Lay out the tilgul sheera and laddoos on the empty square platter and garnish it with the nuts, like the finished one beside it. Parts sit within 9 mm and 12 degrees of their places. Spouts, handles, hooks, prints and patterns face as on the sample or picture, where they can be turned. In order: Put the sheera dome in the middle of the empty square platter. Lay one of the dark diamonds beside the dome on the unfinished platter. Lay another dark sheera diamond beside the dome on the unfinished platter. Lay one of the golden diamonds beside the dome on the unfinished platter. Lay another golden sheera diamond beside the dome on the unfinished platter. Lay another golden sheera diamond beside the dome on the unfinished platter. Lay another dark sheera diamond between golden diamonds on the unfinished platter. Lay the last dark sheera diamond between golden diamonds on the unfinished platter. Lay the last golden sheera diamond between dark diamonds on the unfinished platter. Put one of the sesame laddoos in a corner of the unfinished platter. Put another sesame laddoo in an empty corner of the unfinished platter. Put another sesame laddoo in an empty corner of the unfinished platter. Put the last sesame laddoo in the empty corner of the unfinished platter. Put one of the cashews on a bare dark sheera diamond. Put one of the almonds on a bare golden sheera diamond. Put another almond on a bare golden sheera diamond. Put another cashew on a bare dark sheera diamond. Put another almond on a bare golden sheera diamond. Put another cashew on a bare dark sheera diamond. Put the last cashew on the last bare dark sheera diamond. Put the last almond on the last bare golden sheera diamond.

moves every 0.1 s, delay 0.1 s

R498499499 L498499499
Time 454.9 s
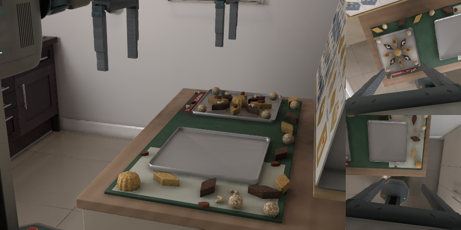C520 R464561518500600500459500409128e414502450 L541569625500600500459500409128e488513692

B504500502
R499499500 B513502506
L500499499 B524504511
B535505515
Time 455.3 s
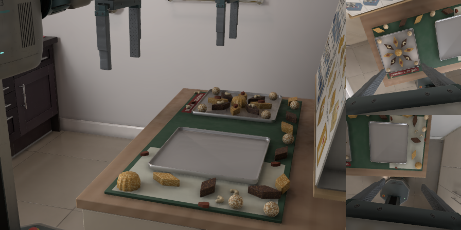C520 R468560518500600500460500408128e417502450 L543568626500600500460500408128e490513692

L503502500 B542506519
B545507521
B543507520
B538506517
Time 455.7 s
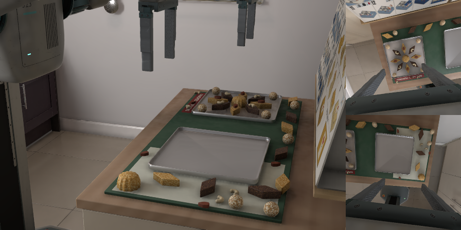C520 R491561520499600500465500406128e441502449 L560569632499600500465500406128e501513694

B529505513
B518503509
hold
hold
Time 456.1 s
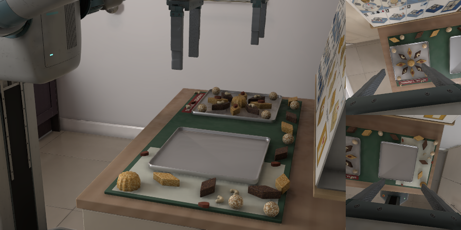C520 R504561522499600500468500405128e460502450 L569569637499600500469500405128e509513697

hold
hold
hold
hold
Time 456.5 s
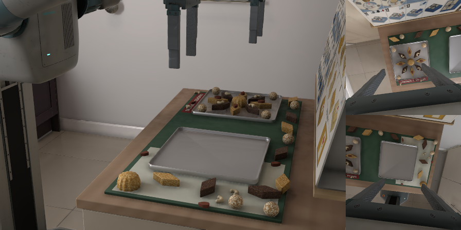C520 R503560522500600500468500405128e460502450 L567568637500600500469500405128e509513697

hold
hold
hold
R498499499
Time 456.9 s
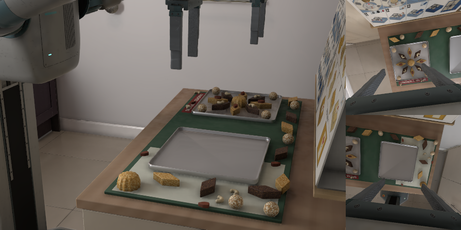C520 R503561522500600500468500405128e460502450 L568569637500600500468500405128e509513697

hold
hold
R496505497
R492511493500501499460
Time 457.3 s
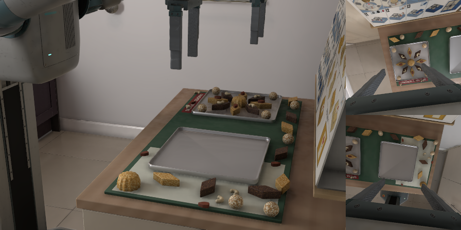C520 R503561522500600500468500405128e460502450 L568569637500600500468500405128e509513697

R484523483500503499460
R477533474501504500460
R470545466501505500472
R466553462500506500500e467533463
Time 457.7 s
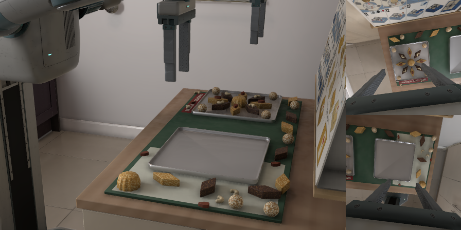C520 R498570516500600500465500406073e456507444 L568569637500600500468500405128e509513697

R464558461500507500500e464536465
R464560461500507500500e461537467
R464560461500506501500e457538467
R464558461500506500500e455535472
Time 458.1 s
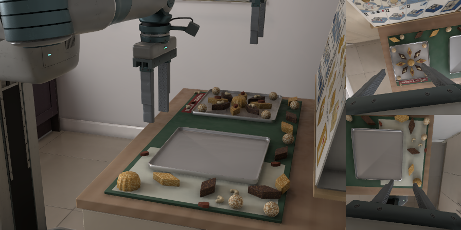C520 R485591502501600500457500410068e443519431 L568569637500600500469500405128e509513697

R466553463500506500500
R469546467500506500500
R478533476
R486523485
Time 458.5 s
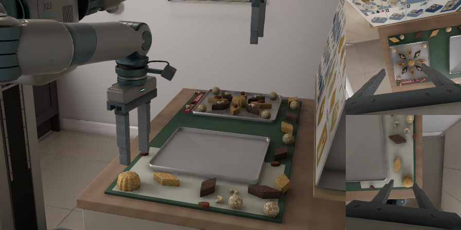C520 R473610489500600501451501413068e426531421 L568569636500600500468500405128e509514697

R493512493499501500500
hold
R499500500
hold
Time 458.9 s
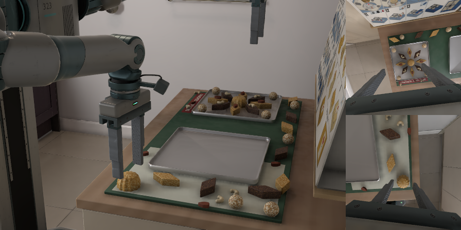C520 R471615487500600500450500414068e420535419 L568569636500600500468500405128e509514697

hold
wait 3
R499498500
hold
hold
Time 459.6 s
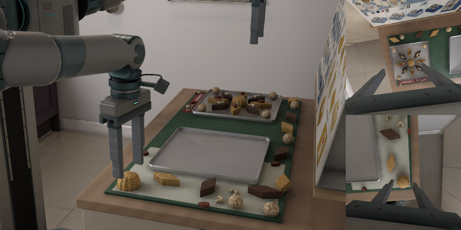C520 R471614487500600500450500414068e421535419 L568569636500600500468500405128e509514697

hold
R499509501
R499519501
R498524501
R499522500500500500497
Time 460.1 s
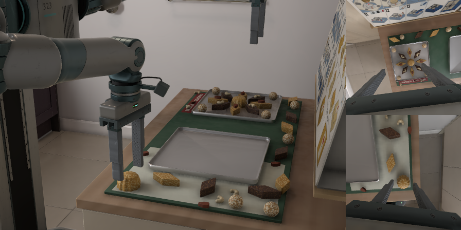C520 R471617487500600500450500414068e421536420 L568569636500600500468500405128e509514697

R499515500
R499509500500500500497
hold
R499501500500500500497
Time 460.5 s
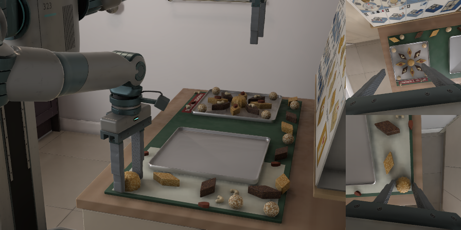C520 R471624487500600500450500414062e422540420 L568569636500600500468500405128e509514697

hold
R499499500500500499497
hold
R499499500500500500497
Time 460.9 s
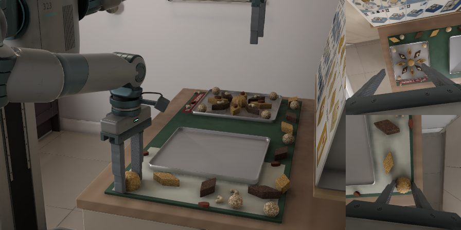C520 R471624487500600500450500414056e422540420 L568569636500600500468500405128e509514697

hold
R499499500500500500497
hold
hold
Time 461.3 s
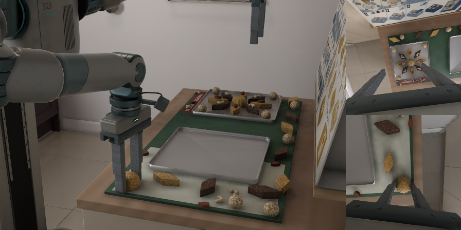C520 R471624487500600500450500414051e422540420 L568569636500600500468500405128e509514697

R500492501500500500497
R501484502
R508478508
R517479515500501500500
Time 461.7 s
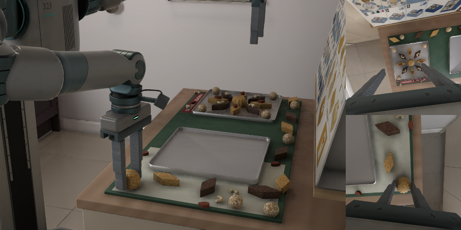C520 R471622487500600500450500414050e422539420 L568569636500600500468500405128e509514697

R530485527e542492518
R541492535500502500500e554494526
R548497542
R550499544500502500500
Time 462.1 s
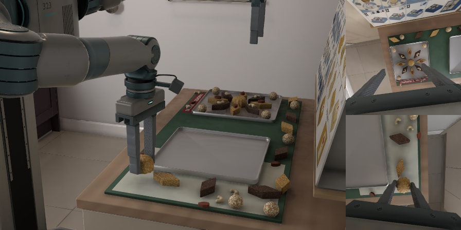C520 R481616495500600500449500414050e434536425 L568569636500600500469500405128e509514697

R551499545
R550500544501502499500
R550502544
R550503543500502499500e545505547
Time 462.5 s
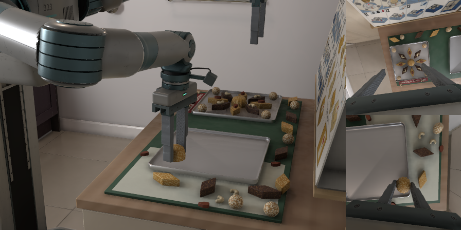C520 R500616511499600500447499415050e456537439 L568569637500600500468500405128e509514697

R548505541e541503547
R543505537500501499500
R531505527
R519503516
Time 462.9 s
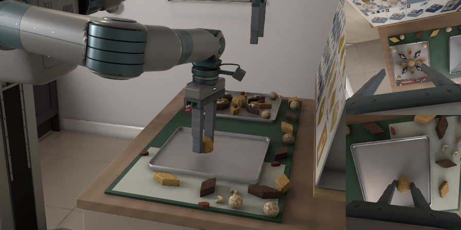C520 R518618526499600500445499416050e471538456 L568569637500600500468500405128e509514697

R508502506
hold
hold
R499499499500501499500
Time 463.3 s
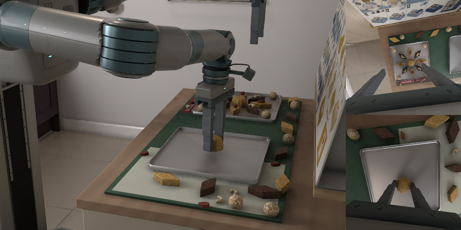C520 R523619530500600500445500416050e475539461 L568569637500600500468500405128e509514697

hold
hold
R499503499
R498508498
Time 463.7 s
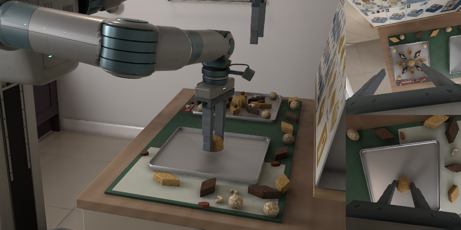C520 R523619530500600500444500417050e475539461 L568569637500600500468500405128e509514697

R498510498
R499508498
R499504499
R499502500500500500512
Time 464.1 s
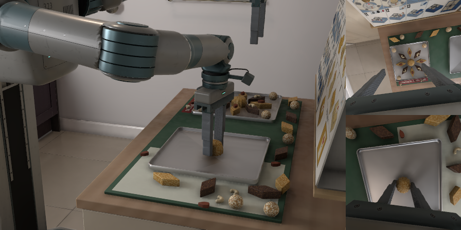C520 R523622529500600500444500417050e474541461 L568569637500600500468500405128e509514697

hold
hold
hold
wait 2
R499491499
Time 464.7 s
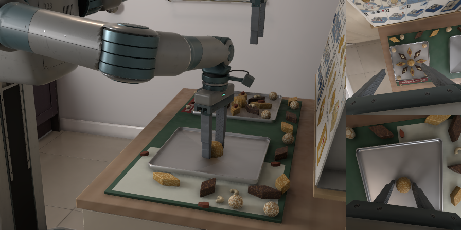C520 R523623529500600500444500417062e475541461 L568569637500600500468500405128e509514697

R499482499
R499473499
R499471499
R501477493
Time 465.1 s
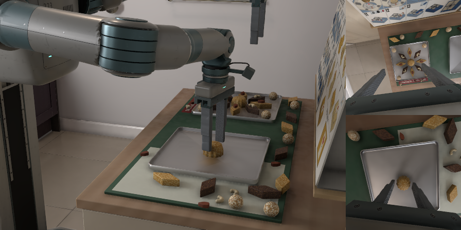C520 R523617529500600500444500417062e474539460 L568569637500600500468500405128e509514697

R505487485500501500483
R512495471500503500500
R518498458501504500500
R521499449501505500500
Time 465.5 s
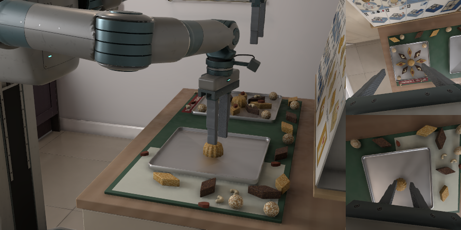C520 R526612523500600500443500418045e473535458 L568569637500600500468500405128e509514697

R523500444500505500500
R524501444499505500500
R524503444499505500500
R524506443500505499500
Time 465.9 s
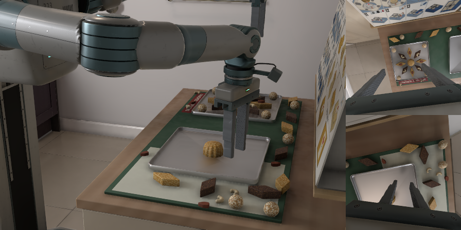C520 R534613503499600500438500422045e468536452 L568569637500600500468500405128e509514697

R524508443500505499500
R523509446500505499500
R520509452499505499500
R514508465
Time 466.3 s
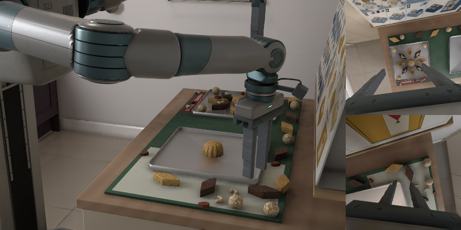C520 R543616483500600501433500426045e465538449 L568569637500600500468500405128e509514697

R509505479499502499500
R504502490
hold
hold
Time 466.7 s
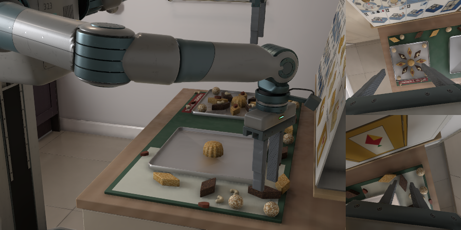C520 R546618475500600500431500428045e465539449 L568569637500600500468500405128e509514697

hold
R499506499500499500500
R499511499
R499515499
R499513499500499500497
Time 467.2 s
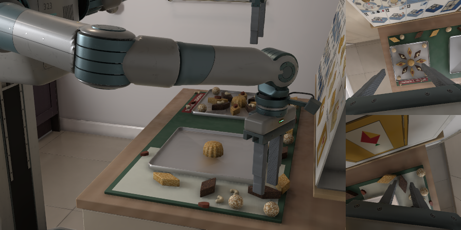C520 R546621475500600500432500427045e466540449 L568569637500600500468500405128e509514697

R499509499
R499505500500500500497
hold
R499500500500500500497
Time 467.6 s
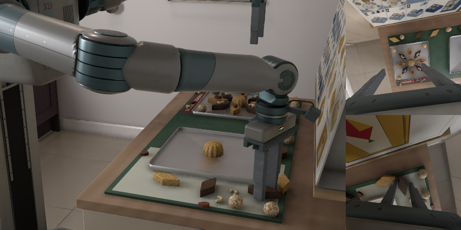C520 R547624475500600500432500427039e466543450 L568569637500600500468500405128e509514697

hold
R498499500500500499497
hold
R498499500500500500497
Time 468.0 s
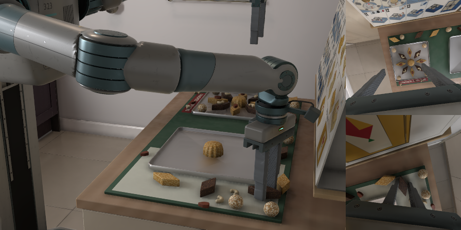C520 R547624475500600500432500427033e466543450 L568569637500600500468500405128e509514697

R499499499
R499499499500500500497
hold
hold
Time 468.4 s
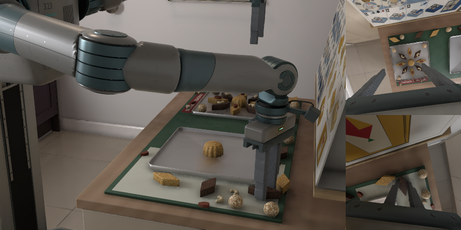C520 R547624475500600500432500427030e466543450 L568569637500600500468500405128e509514697

hold
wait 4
R498492501500501500500
R496485504500503500500
R492479515500509500500e501487500
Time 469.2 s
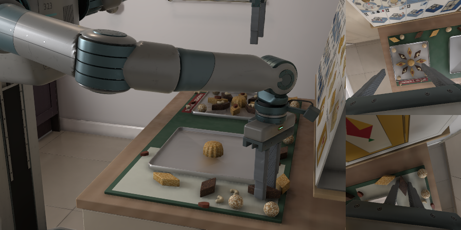C520 R546623475500600500431500427029e466543450 L568569637500600500468500405128e509514697

R487479527500516500500
R482485540500523500500
R478492549501529500500
R476498554501532500500
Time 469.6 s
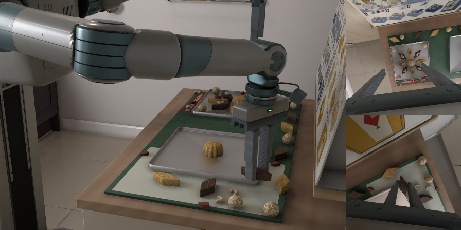C520 R542617486500600499418500443029e465538449 L568569637500600500469500405128e509514697

R476501554501532500500
R477503551501531500500
R478505547501528501500
R484506534501521501500
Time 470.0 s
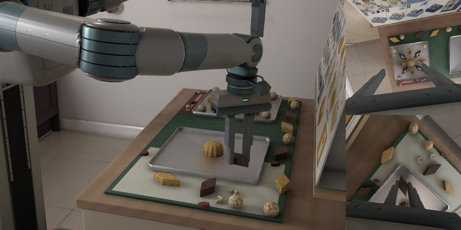C520 R534617505501600500402501479029e468538451 L568569637500600500468500405128e509514697

R490505521500513501500
R495502509500506500500
R497500503
hold
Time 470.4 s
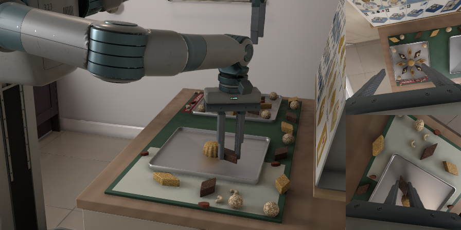C520 R531619513500600500400500495029e470539455 L568569637500600500468500405128e509514697

R499499499501500500500
hold
R499500499 Le502495498
R499504499
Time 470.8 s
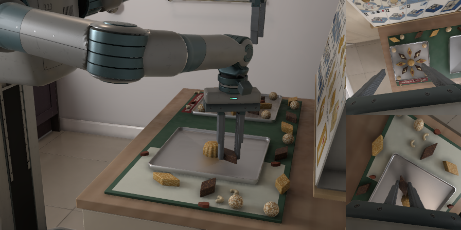C520 R531619513500600500400500495029e470540454 L568569637500600500468500405128e509514697

R500508499500499500500
R499510499
R499508499
R499504499
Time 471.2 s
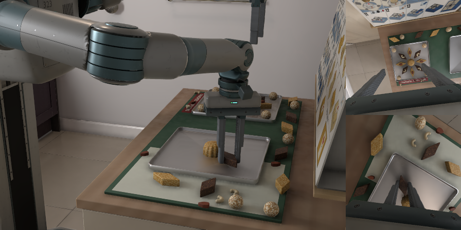C520 R531622513500600500400500494029e470540455 L568569637500600500468500405128e509513697

R499502499500500499509
hold
hold
hold
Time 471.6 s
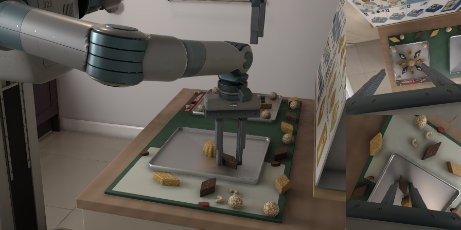C520 R531623513500600500400500494038e470541455 L568569637500600500468500405128e509513697

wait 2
R499492499
R498485499500501500500
R497479495500505500500
R493480488500511500500
R487486475500523500500
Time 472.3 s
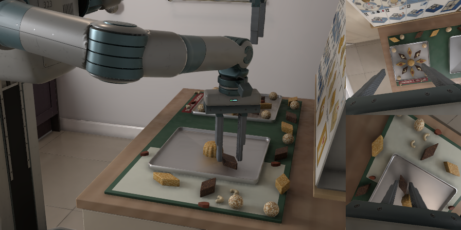C520 R531619512500600500400500496038e470539454 L568569637500600500468500405128e509513697

R481493461500535500506
R476498451500545500500
R474501446500550500500
R475503448500549501500
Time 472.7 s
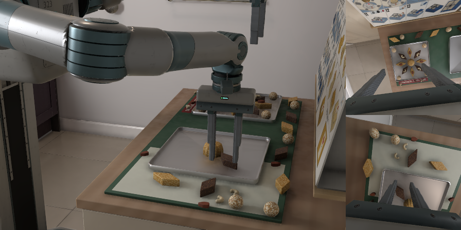C520 R526616500501600500406501534044e461537445 L568569637500600500468500405128e509513697

R477504453501545501500e468501473
R483504466500533500500
R488503479500521500500
R494502490
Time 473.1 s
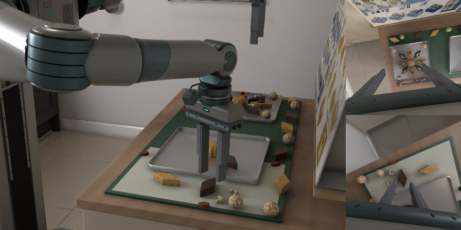C520 R517617483500600500438500579044e449538434 L568569636500600500469500405128e509513697

hold
hold
R499499500500500500500
hold
